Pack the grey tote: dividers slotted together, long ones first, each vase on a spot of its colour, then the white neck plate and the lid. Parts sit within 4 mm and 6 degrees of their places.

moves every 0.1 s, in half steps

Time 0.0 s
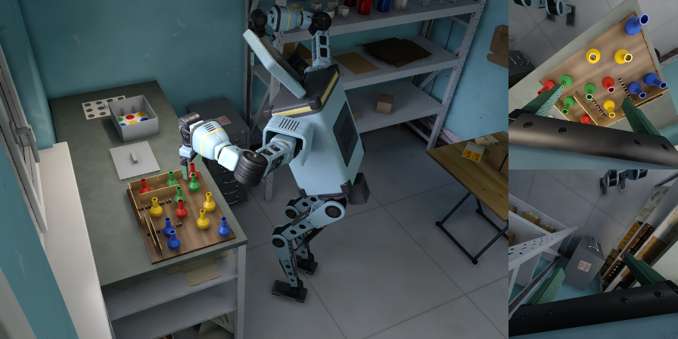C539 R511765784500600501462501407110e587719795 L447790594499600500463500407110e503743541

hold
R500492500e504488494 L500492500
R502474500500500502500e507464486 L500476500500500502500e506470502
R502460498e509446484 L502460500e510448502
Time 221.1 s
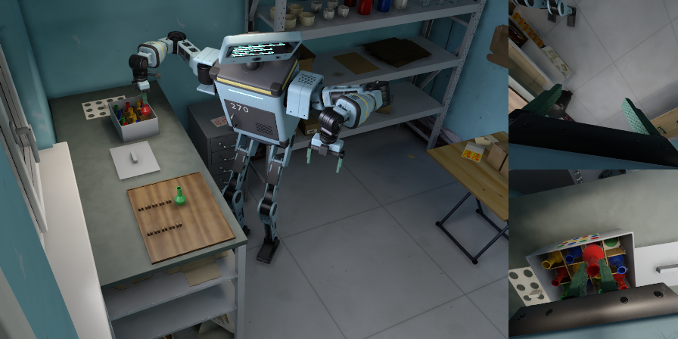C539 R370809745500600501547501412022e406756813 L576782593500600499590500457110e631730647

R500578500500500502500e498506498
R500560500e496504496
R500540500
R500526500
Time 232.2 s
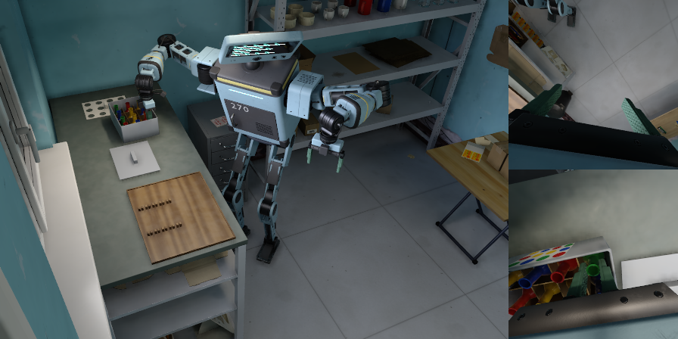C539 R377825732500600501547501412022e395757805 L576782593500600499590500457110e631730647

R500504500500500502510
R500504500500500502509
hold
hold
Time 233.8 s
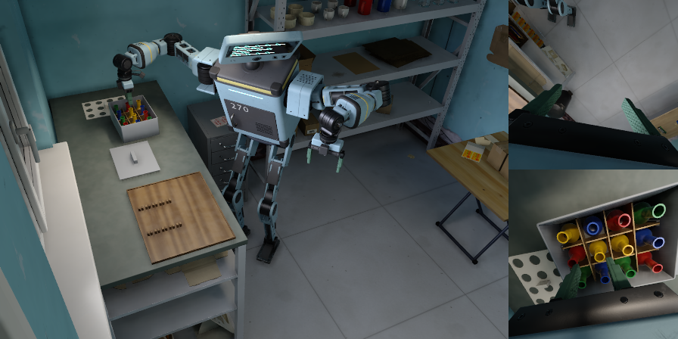C539 R348813755500600500545500410048e402757810 L576782593500600499590500457110e631730647

R411502570500502502505e485502489
R411500570e479500483
R411500570502502502504e471502475
R411500568502504502500e462504468
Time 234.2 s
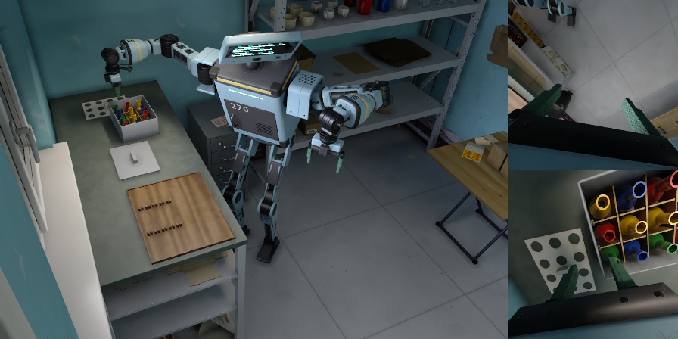C539 R327813773500600501543501410057e397758807 L576782593500600499590500457110e631730647

R413500566500504502505
R417502564
R423506560
R432516549
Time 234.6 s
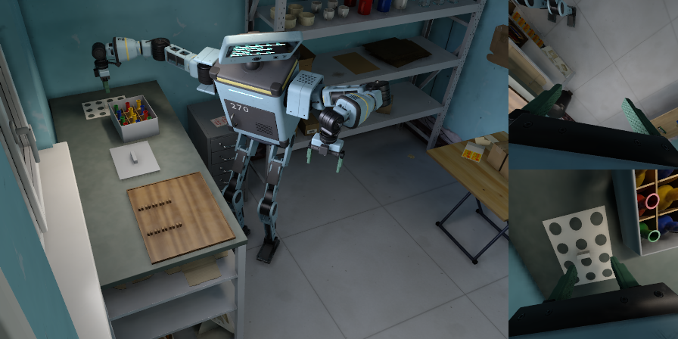C539 R311813785500600500542500409062e388758797 L576782593500600499590500457110e631730647

R448534536502502502500
R471560519
R488572505502500502503
R496558500
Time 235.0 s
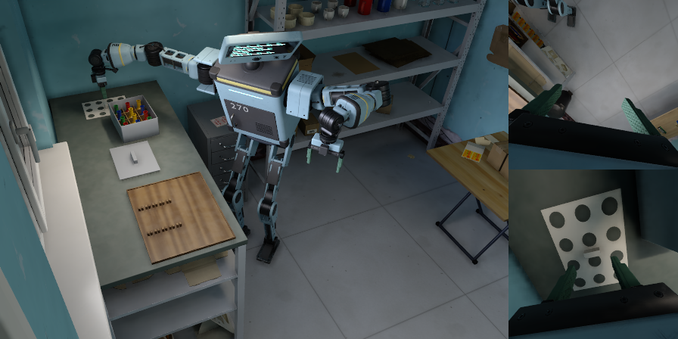C539 R304826791500600501541501409065e381761788 L576782593500600499590500457110e631730647

R498534500
R500516498
R500504498
hold
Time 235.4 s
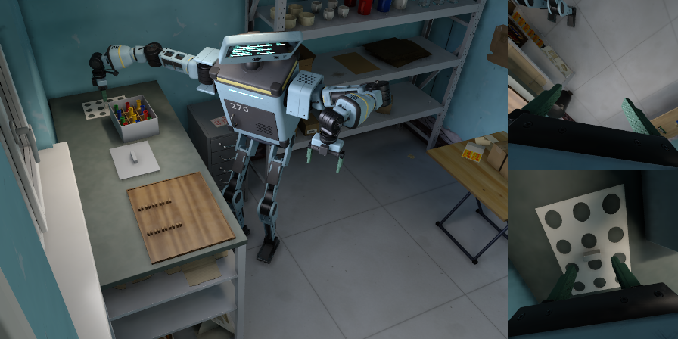C539 R304829791499600501541501409065e381762788 L576782593500600499590500457110e631730647

hold
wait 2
R500514502
R500530502
R500546502
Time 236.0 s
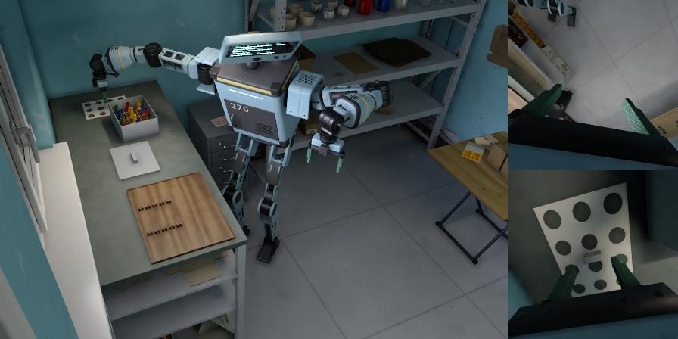C539 R304831791499600501541501409065e380762787 L576782593500600499590500457110e631730647

R500554500
R500546500
R500530500
R500516500
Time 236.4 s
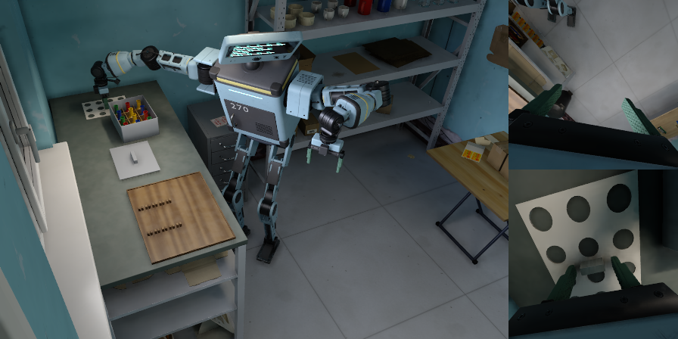C539 R305841791500600501541501409065e378764783 L576782593500600499590500457110e631730647

R498508500
hold
R500500500
hold
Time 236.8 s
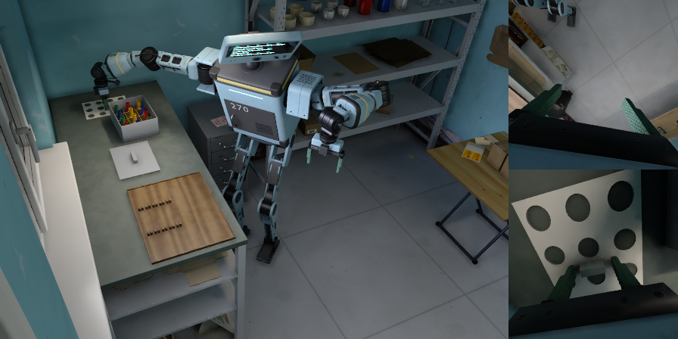C539 R304843791500600501541501409065e378765782 L576782593500600499590500457110e631730647

R500500500500500500460
R500500500500500500460
R500500500500500500460
R500500500500500500460
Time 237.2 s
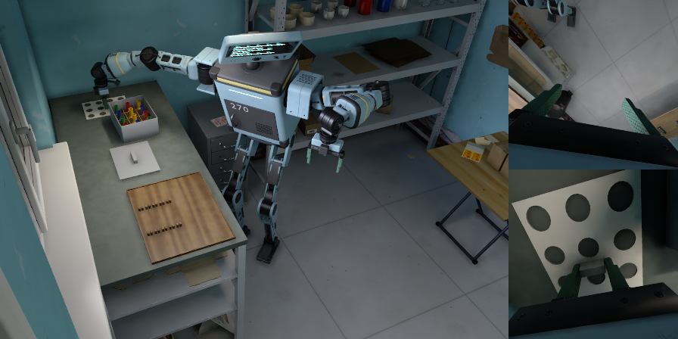C539 R304843791500600501541501409040e378765782 L576782593500600499590500457110e631730647

R500500500500500500460
hold
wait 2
R502486500
R502470500
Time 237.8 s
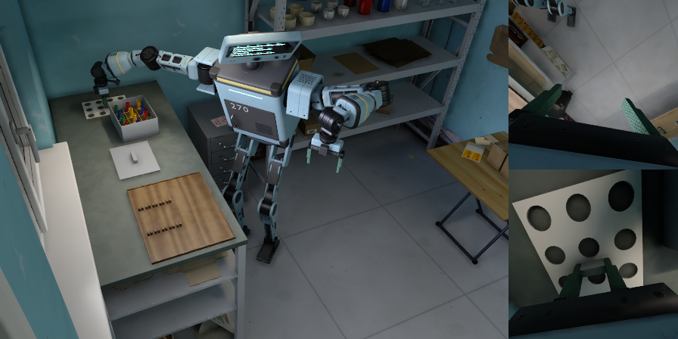C539 R305842791500600501541501409039e378764783 L576782593500600499590500457110e631730647

R502444502
R504422500500498498500
R512406491500490498500
R519404481500482500500e528486543
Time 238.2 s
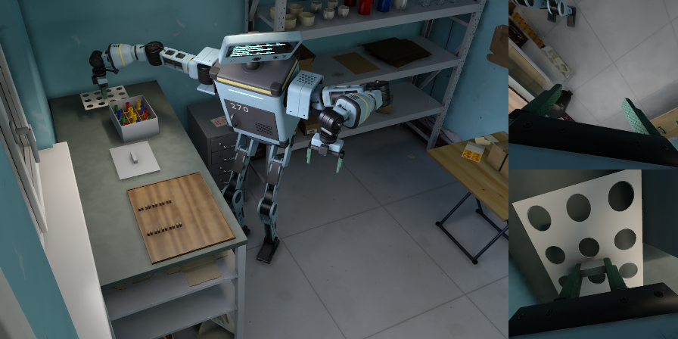C539 R306823789500600501546501411039e382761789 L576782593500600499590500457110e631730647

R529422475502472500500
R537446470502466500500
R540468466500464500500
R538480464500462498500
